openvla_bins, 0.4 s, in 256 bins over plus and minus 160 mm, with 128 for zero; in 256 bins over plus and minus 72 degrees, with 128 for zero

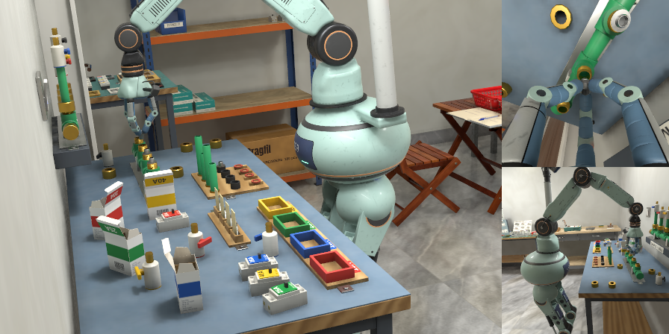R -306 -106 1845, 7 95 30, -96 15 -25, 10, tips 0 -12 147, 11 7 147, -11 8 147. Base. Camera 574, -8 -95 -30

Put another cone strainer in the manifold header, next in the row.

128 135 130 128 128 128 0 128 128 128 128 128 128 128 128 128 128 128 128
